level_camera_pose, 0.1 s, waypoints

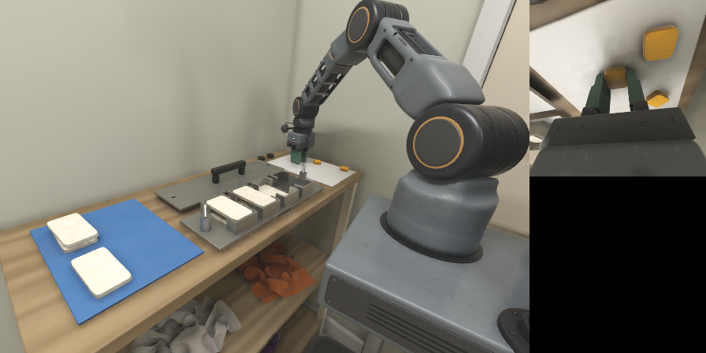R 147 285 872, 0 100 0, 72 0 70, 27. Base. Camera 1164, 3 38 92, 100 -7 0
R537571468500600500572500570027 B500500500

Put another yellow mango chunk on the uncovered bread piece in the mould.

R536565465500600500572500570026 B500500499
